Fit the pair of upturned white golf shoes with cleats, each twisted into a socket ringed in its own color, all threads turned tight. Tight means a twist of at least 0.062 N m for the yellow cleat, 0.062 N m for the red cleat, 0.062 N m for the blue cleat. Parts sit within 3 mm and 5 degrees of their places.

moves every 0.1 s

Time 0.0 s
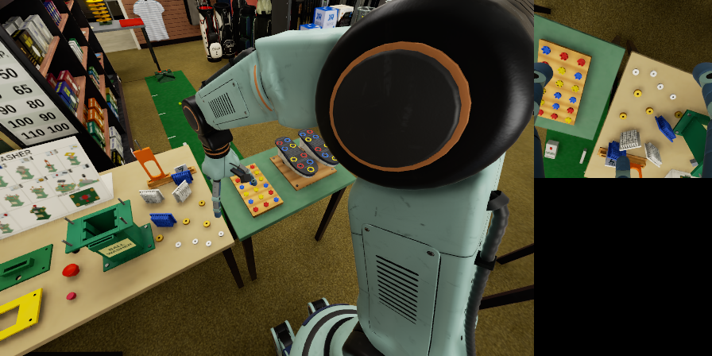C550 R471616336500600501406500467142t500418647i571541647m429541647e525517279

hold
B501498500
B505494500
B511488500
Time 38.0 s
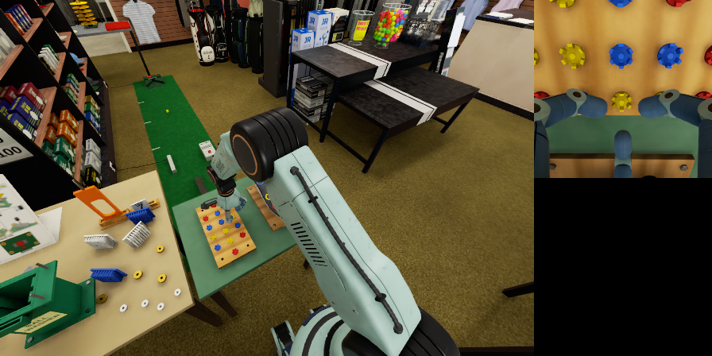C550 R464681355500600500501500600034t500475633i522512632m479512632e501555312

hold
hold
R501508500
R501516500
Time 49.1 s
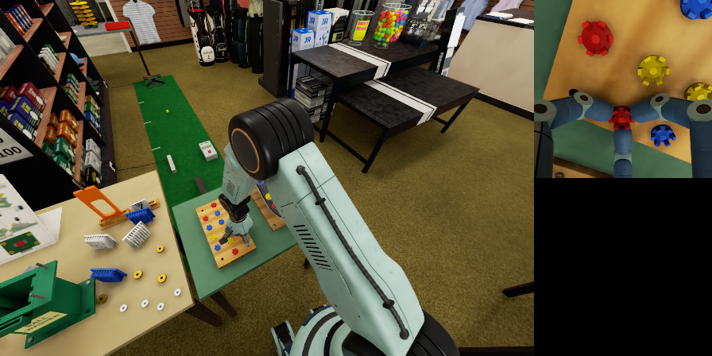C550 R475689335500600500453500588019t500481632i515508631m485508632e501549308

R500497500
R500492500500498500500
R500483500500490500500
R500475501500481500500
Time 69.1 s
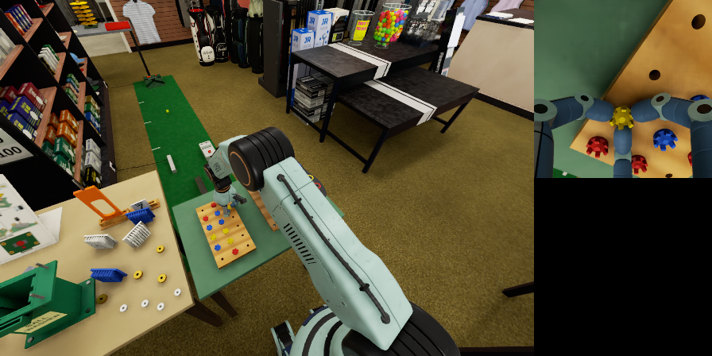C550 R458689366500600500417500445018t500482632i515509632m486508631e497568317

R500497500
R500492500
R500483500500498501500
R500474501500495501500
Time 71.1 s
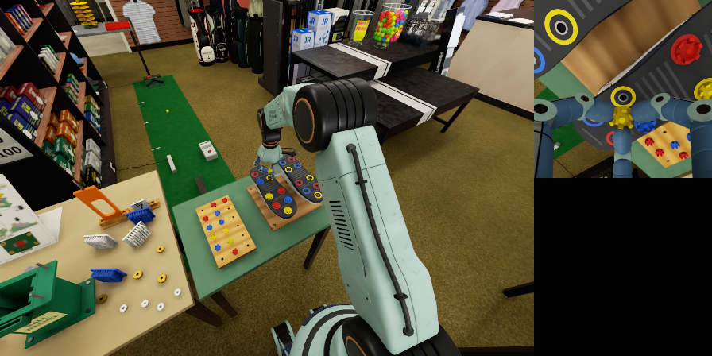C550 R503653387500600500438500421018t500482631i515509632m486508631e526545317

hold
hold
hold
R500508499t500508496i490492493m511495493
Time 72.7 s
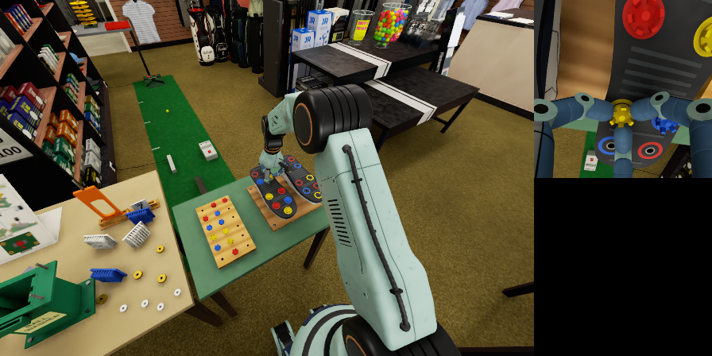C550 R503660386495600497401494487018t500482633i516507632m486508632e526549320

R500496500497555499500
R500496500497555498500
R500496499496554498500
R499496499496555498500
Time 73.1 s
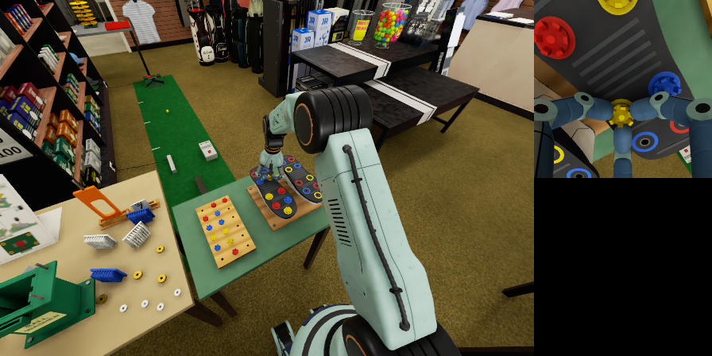C550 R503661387494600497423497564018t500481633i516507632m486508632e527549320

R499496499497555498500
R499496499497555497500
R499497500496555498500
R499497500496555498500
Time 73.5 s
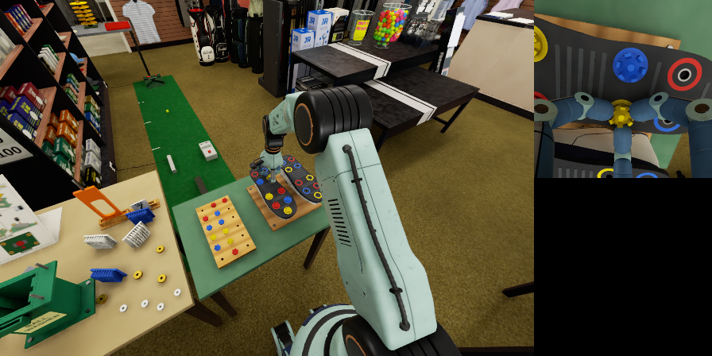C550 R503661387494600497495503600018t500481633i515507632m485508632e527549321

R499497500496555498500
R498497500497555498500
R498497500497555498500
R498497501497555498500t500510492m511492491
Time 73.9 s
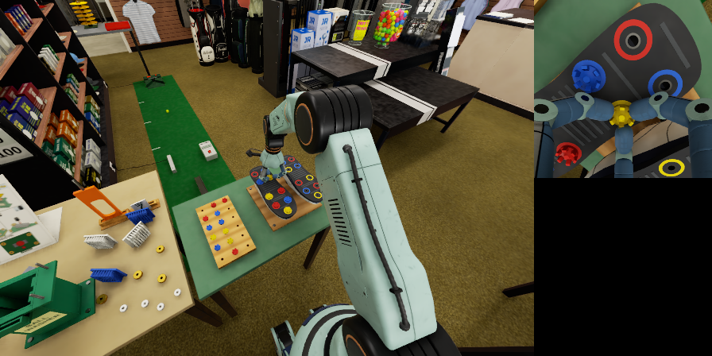C550 R503661387494600497570507571019t500482633i515506632m486510633e527549321

R499497501497551498500
R499498501498532498500t500508495i487496492m510487490
R499498501499511499500
Ri486498491m509484489
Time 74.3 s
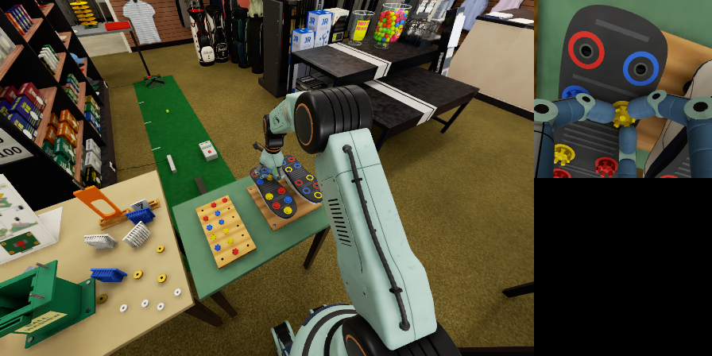C550 R503660387494600496595507529018t500483631i516504633m487513633e527549321

hold
Rt500506497i490498494m509490492
R499497500502500496500t500502499i496500498m503496498
R499493499504498494500t500499500i501500500m499501500
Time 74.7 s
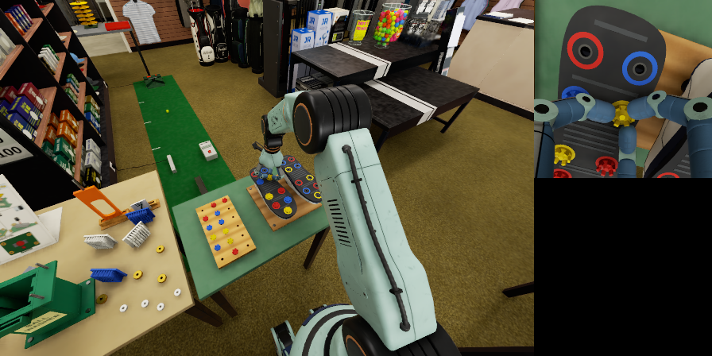C550 R503660387497600498596503529018t500483631i515505632m487513634e526549320

R497486494503488496500t500496500i503501500m497502500
R494481487501477498500t500494500i506502500m496503499
R489479477500472499500t500494501i507506501m493502500
R484480466500471500500t500496501i505506500m494499499
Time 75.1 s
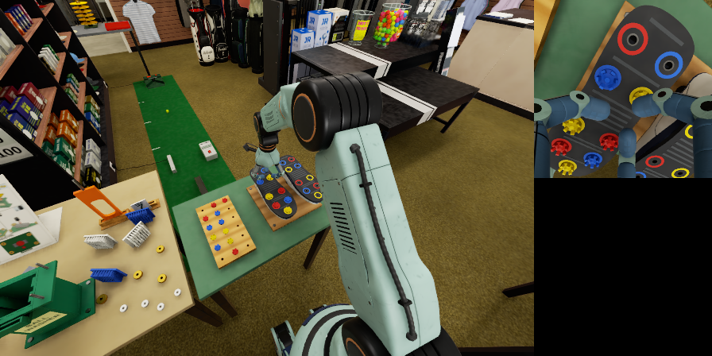C550 R500651379500600500581500559030t500477632i521508633m482515633e525542314

R478482456500470500500i502505500
R476486450500471500500m498498500
R475492447499471500500t500499500m499499500
R474497447499471500500i500501500
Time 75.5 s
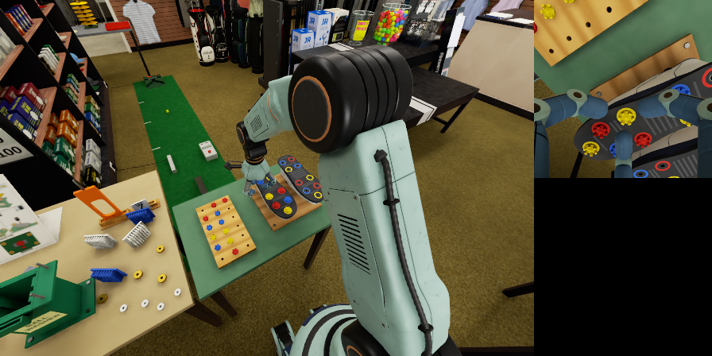C550 R489646358500600501547499588033t500475632i522512633m479513633e522530301

R473502446499470500500
R474506447499471500500
R475512448499471500500
R476518449499471500500
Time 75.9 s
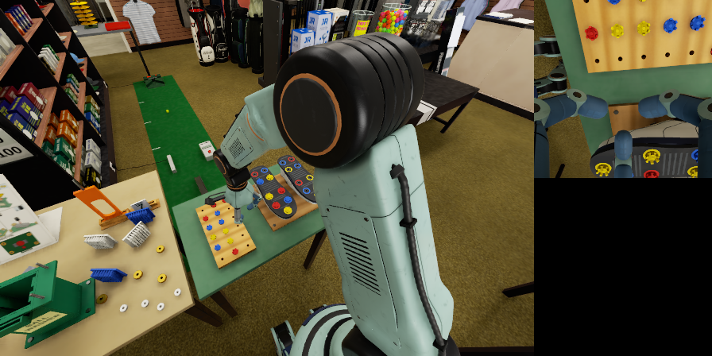C550 R478650334500600501504499600034t500475632i522512633m478513633e518525291

R478528454499471500500
R481538461499471501500
R487544472499471501500
R492546482499471500500
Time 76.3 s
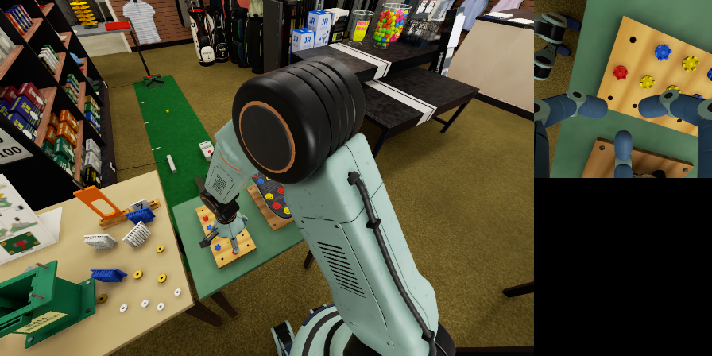C550 R471667319500600500460500592034t500475632i522512633m478513633e508530291

R496541491500471500500
R499534496500472501500
R500523499500474501500
R500514500500478501500
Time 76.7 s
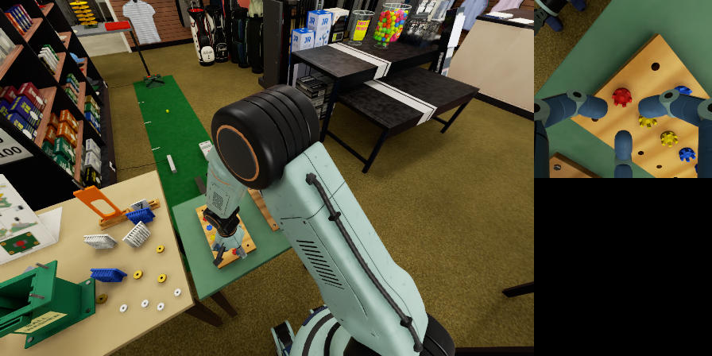C550 R470680317500600500427500568034t500475632i522512633m478513633e500539296

R500506500500487500500
hold
hold
hold
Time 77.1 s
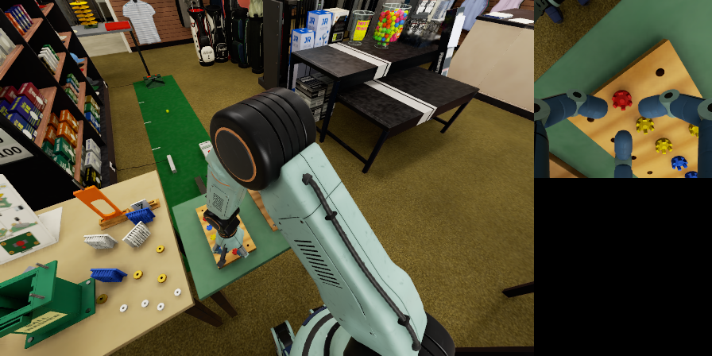C550 R470681317500600500422500562034t500475632i522512633m478513633e499540297

R500508500
R500517500
R500517501
R500513501
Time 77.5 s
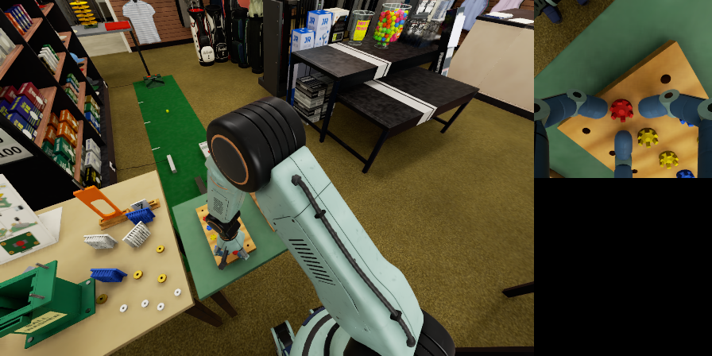C550 R470687318500600500422500562034t500475632i522512633m478513633e497544299

R500509500
R500507499
R500503500
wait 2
Rt500505501i496498501m504498501
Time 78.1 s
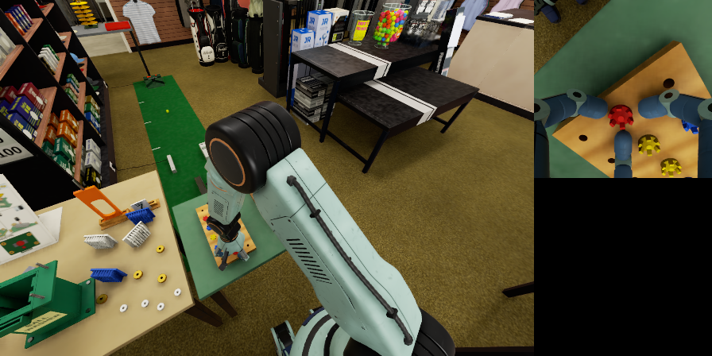C550 R470689318500600500422500562033t500475632i522512632m479513632e495546300

hold
Rm504498500
Rt500503500i496498500m504497500
Rt500503500i496498500m504497500
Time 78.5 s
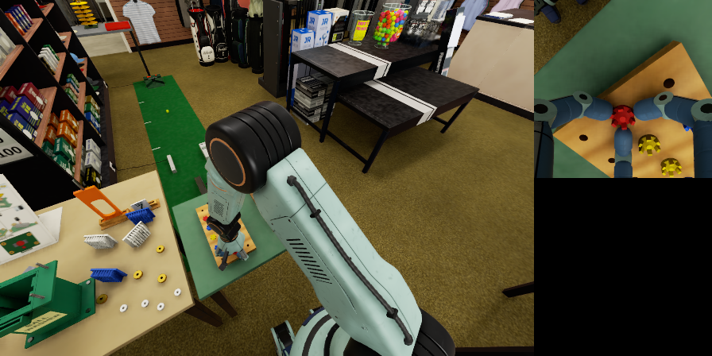C550 R470689318500600500422500562022t500481633i517510632m484510632e495546300

Rt500503500i496498500m504497500
Rt500499500i500500501m500499500
Rt500502498i496498497m504498497
Rt500505496i492496494m508496494
Rt500508495i490494493m510494493
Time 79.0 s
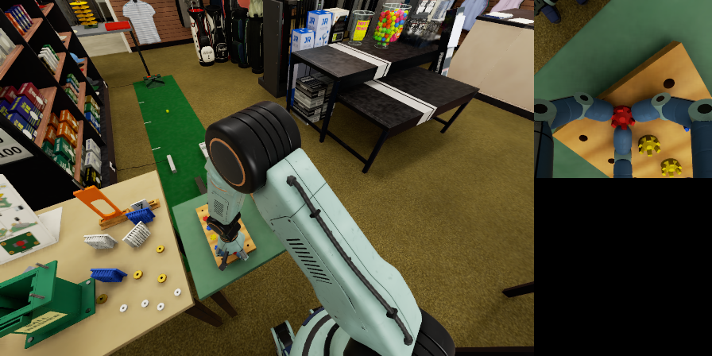C550 R470689318500600500422500562019t500481632i515509631m485508631e495546300

R500499500t500507496m509495494
R500495500
R500488500500497500500
R500479501500491500500
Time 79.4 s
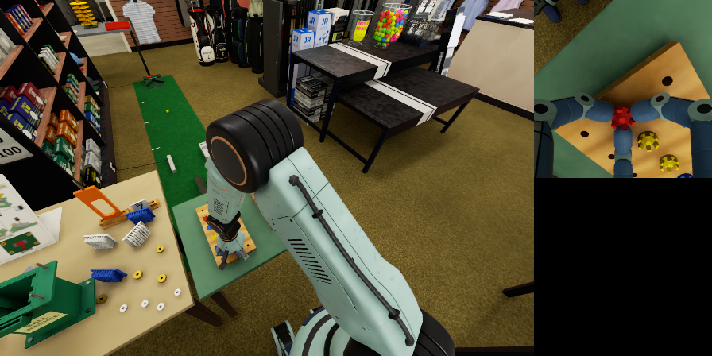C550 R470687318500600500421500561018t500482631i515508631m486508631e497544299

R501469503499487500500
R502460507499486500500
R503456515500485500500
R505457525500485500500
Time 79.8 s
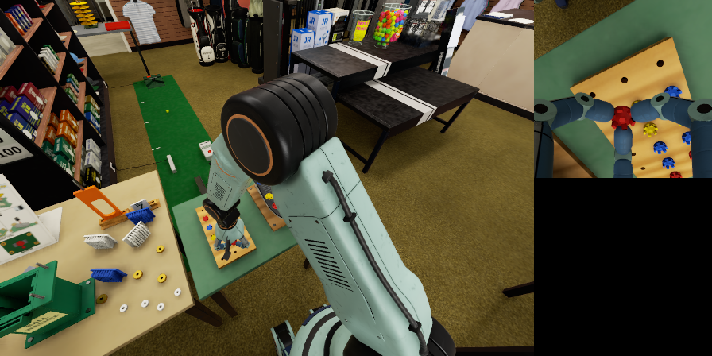C550 R471671321500600500410500543018t500482631i515508631m486508631e505534294

R507463534500486500500
R509470541500486500500
R510478546500486500500
R511484548500486500500
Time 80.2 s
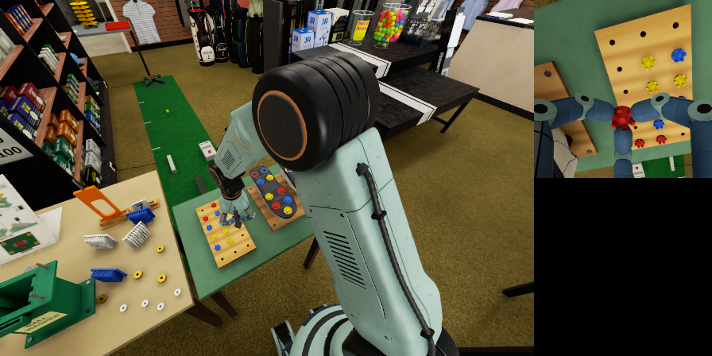C550 R474657338500600500403500523018t500482631i515508631m486508631e513530295

R512489551500486500500
R512492551500486500500
R511495551500486500500
R511496552501486500500
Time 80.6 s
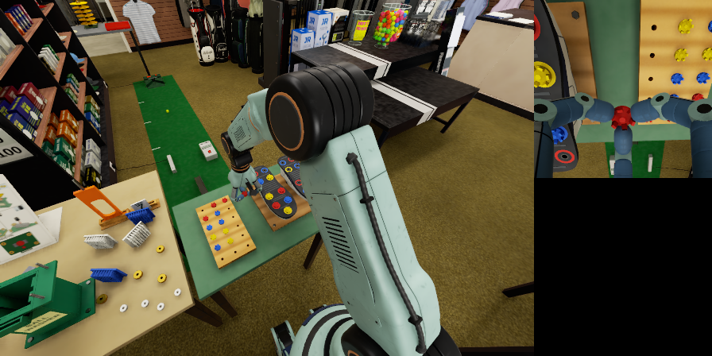C550 R480653361500600499400500502018t500482631i515508631m486508631e516536305

R512498551501486500500
R512500551501485500500
R511501546501485500500
R509502538501486500500
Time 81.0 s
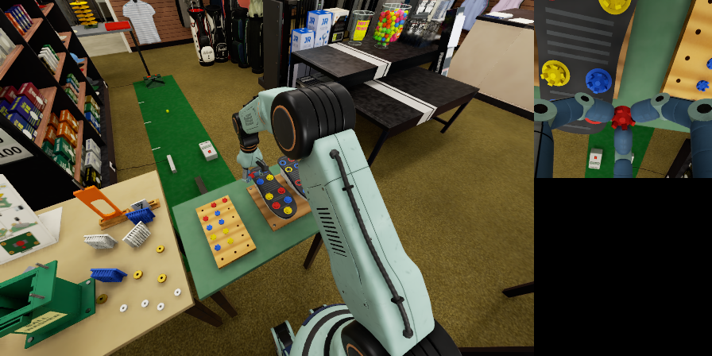C550 R485652382500600499402500479018t500482631i515508631m486508631e517547315

R506502527501486500500
R504502518501486500500t500506497m508494495
R502502510500489500500
hold
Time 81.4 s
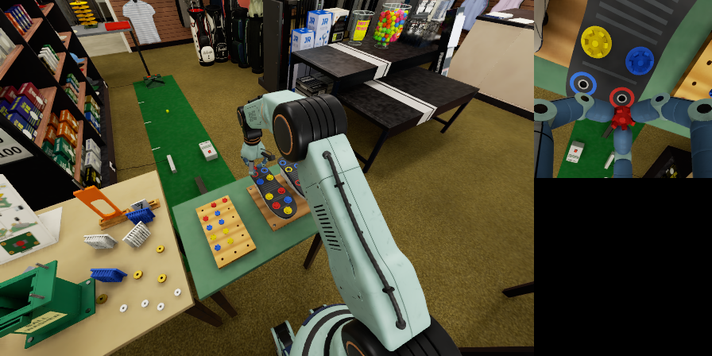C550 R487653391500600500408500461018t500482631i515508631m486508631e518553320

R500500500501499500500
hold
hold
R499508500t500508496i489494493m510493493
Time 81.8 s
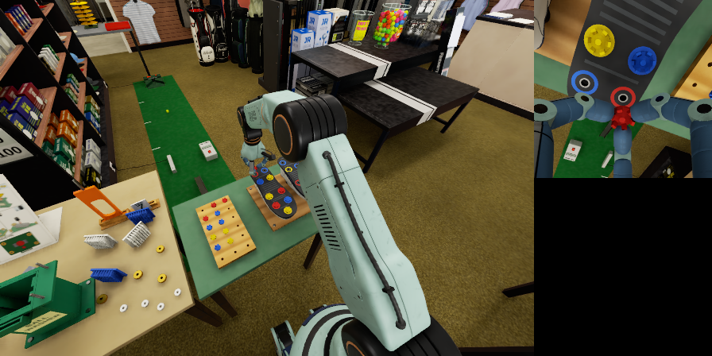C550 R487653391500600500408500460018t500482631i515508631m486508631e518553320

R500515499
R500516499t500508495i488494492
R500512500
R500510500
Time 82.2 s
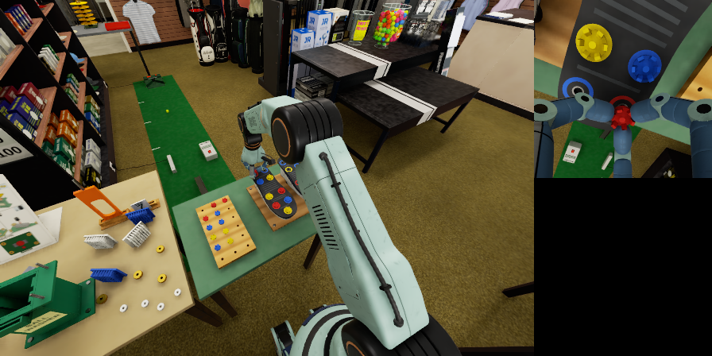C550 R487659391500600500408500460018t500482631i515508631m486508631e517556321

R500508500500501500500
R500504500500508500500
R500500500500516500500
R500497500498527499500
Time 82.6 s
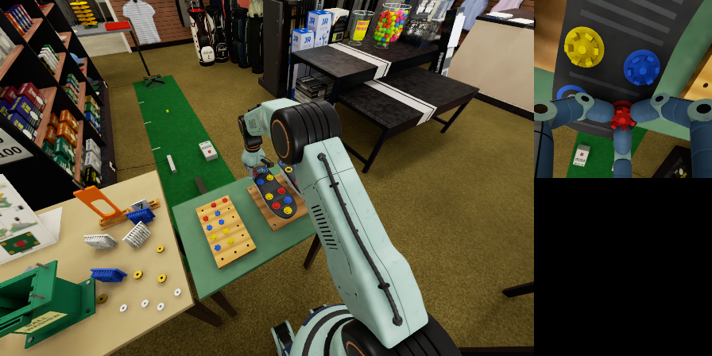C550 R487661391500600500404500471018t500482631i515508631m486508631e517557322

R500493501497536497500
R500493501497545496500
R499495501498552496500
R499495500500554496500
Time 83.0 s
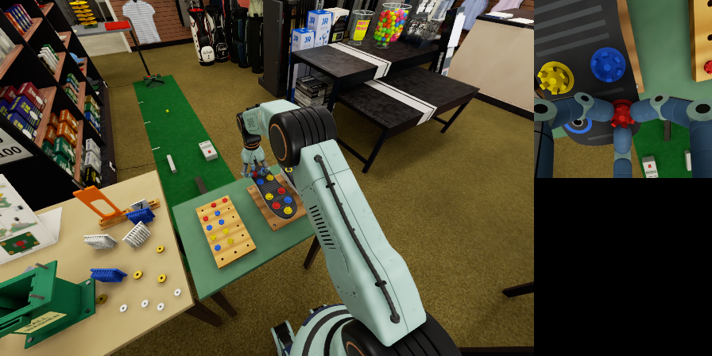C550 R487660391503600495406505535018t500482632i515508632m486508632e516560323

R499495500501555496500
R499496500501555496500t500509494m511493491
R499496500502555496500
R499496500502555496500
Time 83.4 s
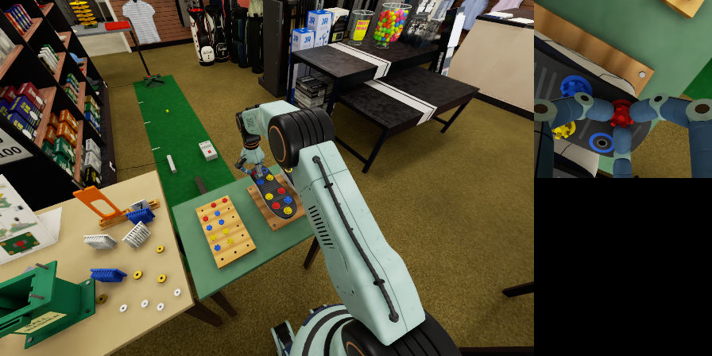C550 R487660391504600494463507593018t500481633i514507632m485507632e516561324

R499496500502555497500
R499497500502555497500
R499497500502555496500
R499497500502554496500
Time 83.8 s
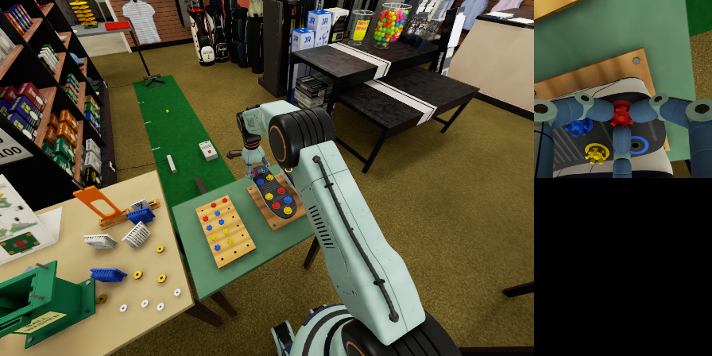C550 R487661392503600494543504590018t500482633i514507632m485507632e516561324

R498497500502556496500
R498497500502556496500
R499497501502554496500
R499497501502554496500
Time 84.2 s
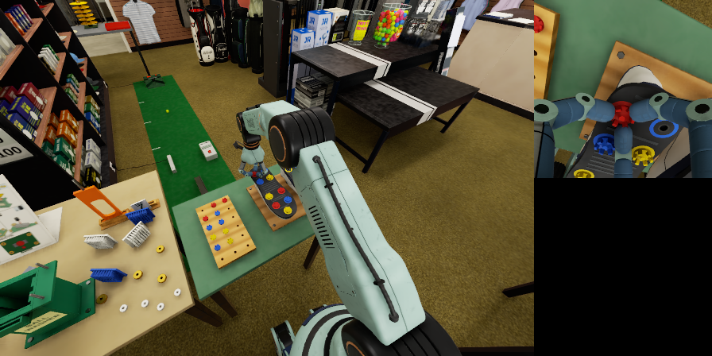C550 R487661391503600494596499529018t500482632i514507632m486509633e516561324

R499497501502551496500
R499497501501533498500m511488490
R499498500501512499500i488498492m510485488
hold
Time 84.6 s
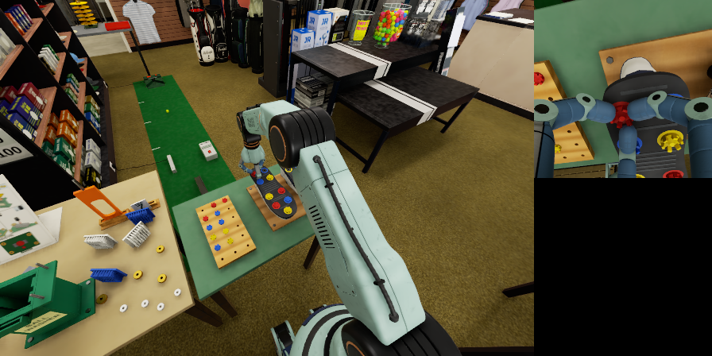C550 R487660392503600494598495480018t500483631i515505632m487513633e516561324

R499498500500500500500t500506496i487499493m509483488
Rt500505497i491498495m509490491
R499497500503500502500t500502499i497500498m503496497
R498494498506498504500t500499500i502500500m500502500
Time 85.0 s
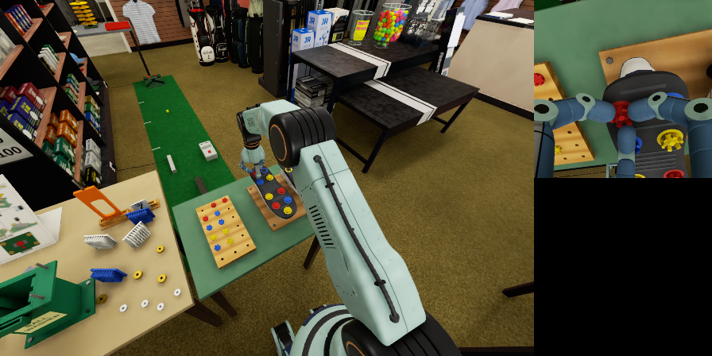C550 R487660392502600496598497480018t500483631i514506632m486512633e516559323

R496486493505488503500t500496500i504501500m498502500
R493481486502477501500t500494500i505502500m496503500
R488481476500469500500t500494501i506505501m493502500
R484482466499464500500t500496501i504505501m494500500
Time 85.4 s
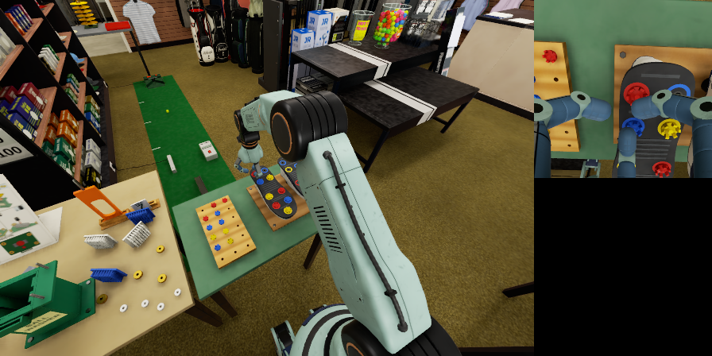C550 R484653386500600501600500510027t500478631i519508632m483515633e517549317

R479484456499461500500t500497501m496498500
R476488450500462500500i501502500
R474493447500462500500
R474497446499462500500
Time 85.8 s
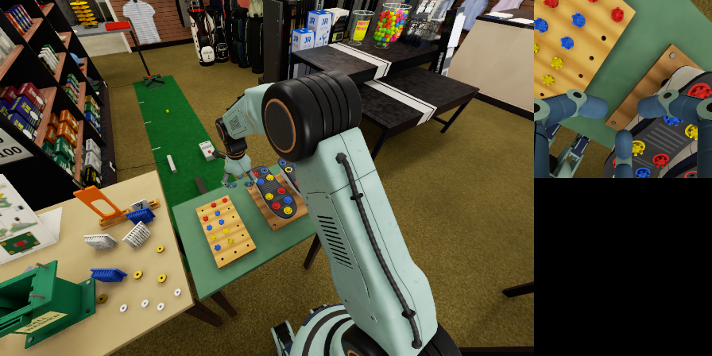C550 R474648365500600501577499563033t500475632i521512632m479513633e514537305

R474501447499462500500i500501500m499500499
R474506447499462500500
R474512447499461500500
R475517450499462500500
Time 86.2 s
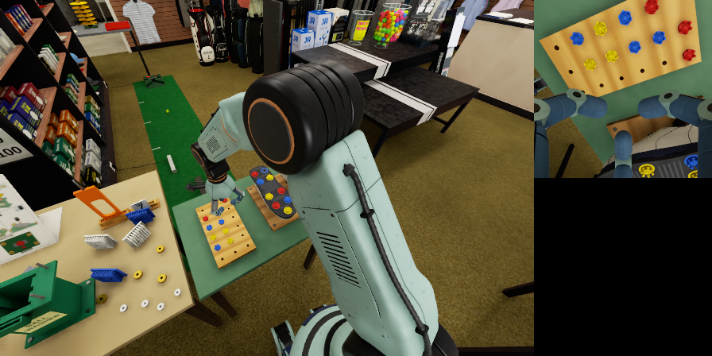C550 R462650341500600501529499596034t500475632i521512632m478513632e509532295

R478526455499462500500
R481535460499462500500
R485543470499462501500
R491547480499462501500
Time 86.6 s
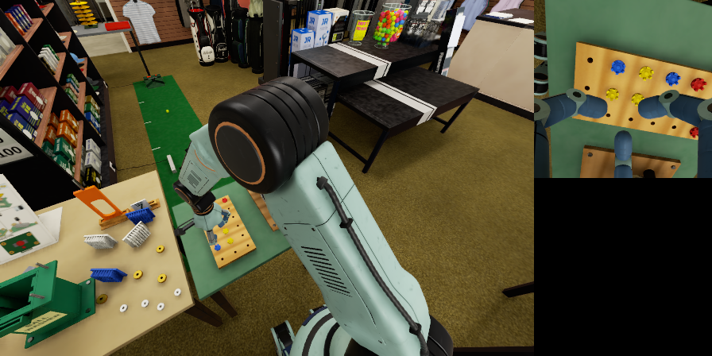C550 R454665324500600500473500596034t500475632i521512632m478513632e500536292

R495542490499462501500
R498534496500463500500
R500522499500469500500
R500514500500476501500
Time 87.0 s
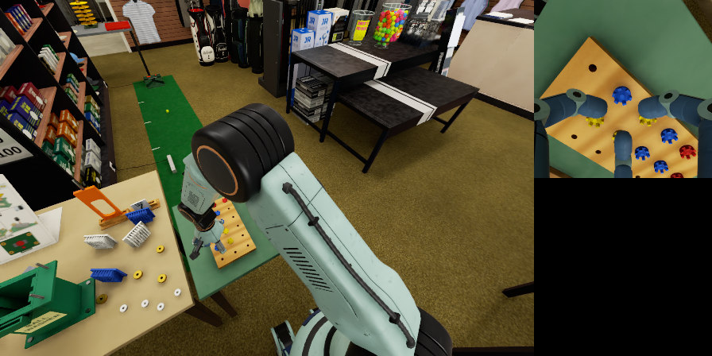C550 R453680321501600500427500568034t500475632i521512632m478513632e493545296

R500506500500486501500
R500502500
hold
hold
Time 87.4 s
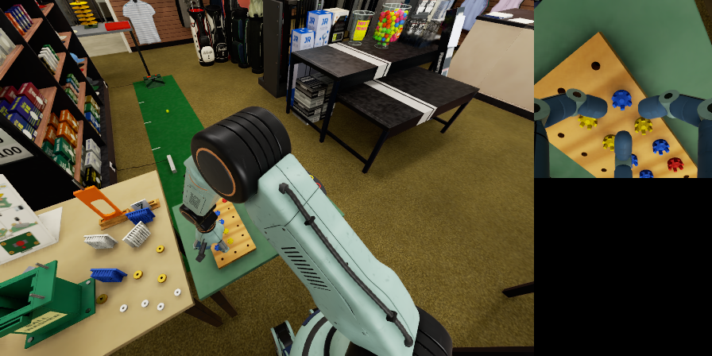C550 R452681321500600500419500559034t500475632i521512632m478513632e492546296

R500508500
R500516500
R500517500
R500513500
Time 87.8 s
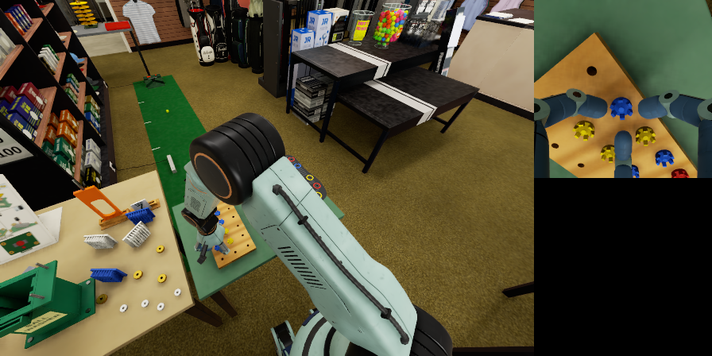C550 R452687321500600500419500559034t500475632i521512632m478513632e490550298

R500510500
R500506500
R500503500
hold
Ri501500501
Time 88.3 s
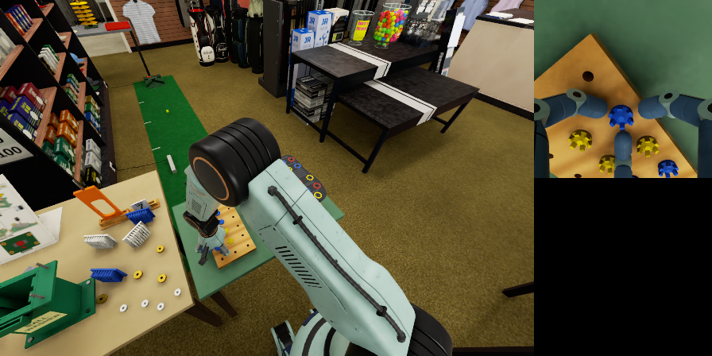C550 R452689321500600500419500559034t500475632i521512632m478513632e489552299

Rm500499501
Rt500505501i496498501m504498501
hold
Rt500504500i496498500m504498500
Rt500503500i496497500m504497500
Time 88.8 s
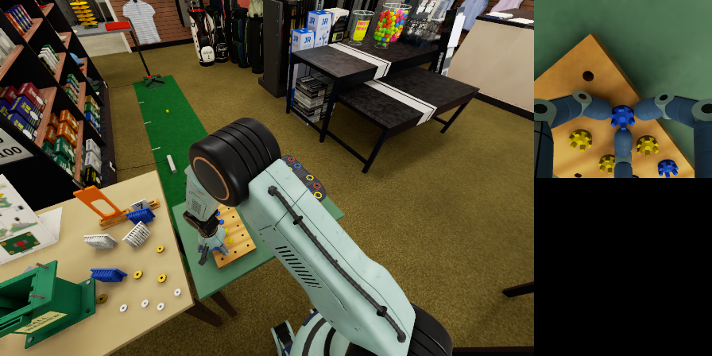C550 R452689322500600500419500559026t500480633i518510633m482511632e489552299

Rt500503500i496497500m504497500
Rt500503500i496498500m504498500
Rt500498500i501500500m502499500
Rt500502498i496498497m504498497
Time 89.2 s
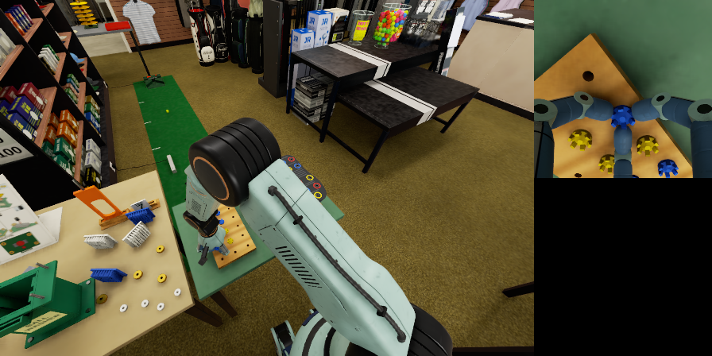C550 R452689322500600500419500559021t500480633i516509633m484509633e489552299

Rt500505497i492496495m507496495
Rt500508495i489494493m510494493
Rt500507496m509495494
R500497500
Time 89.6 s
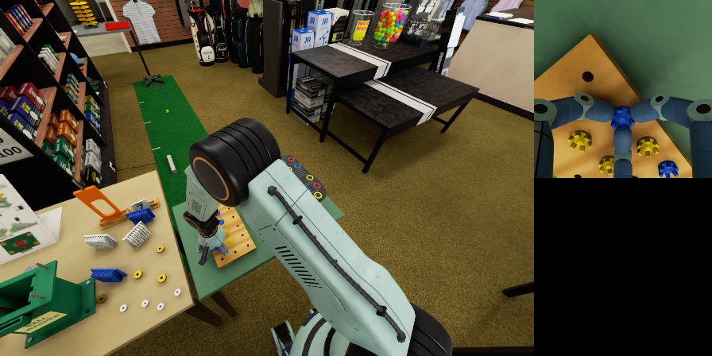C550 R452689321500600500419500559018t500482631i515508631m486508631e489552299

R500492500500499500500
R500483501500494500500
R501475502500489500500
R504465505500487500500
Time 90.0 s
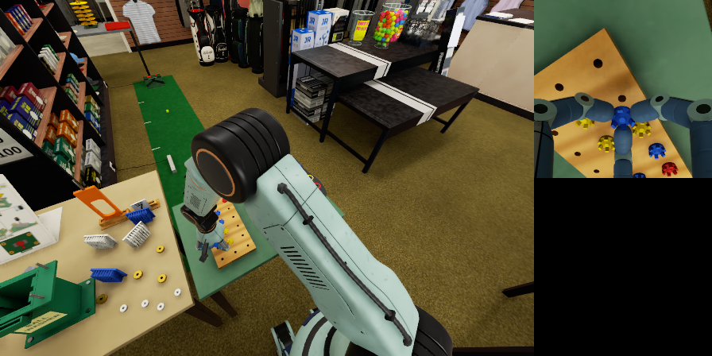C550 R453683322500600500414500552018t500482631i515508631m486508631e492547297

R507458511500487500500
R512455522499487500500
R519456534499486500500
R525465543500486499500
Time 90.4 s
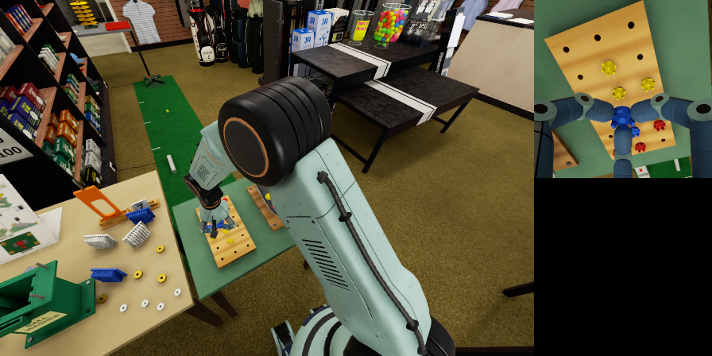C550 R459662334499600500405499531018t500482631i515508631m486508631e502536295

R528474549500487499500
R530482552500487500500
R532486555500486500500
R532491555500486500500
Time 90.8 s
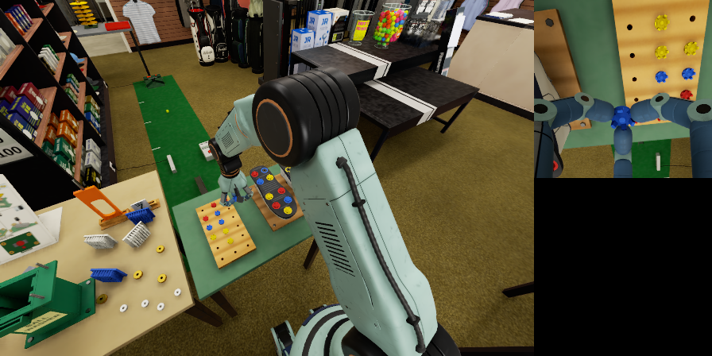C550 R473654356500600499401500511018t500482631i515508631m486508631e511536302

R532494554501486500500
R532496555501486500500
R532498554501487500500
R530500550501487500500
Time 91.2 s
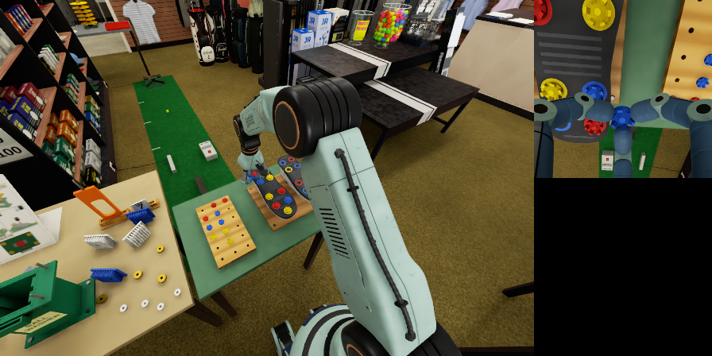C550 R487652380499600500400499490018t500482631i515508631m486508631e518543313

R527501546501486500500
R521502537501486500500
R517502529501487500500
R511502520501487500500
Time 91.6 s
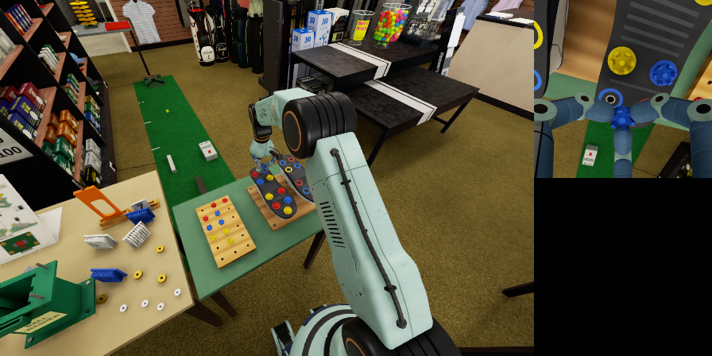C550 R495653394499600500404499472018t500482631i515508631m486508631e522552321

R507502512500488500500
R503501505500492499500
R501500501
R500500500501500500500
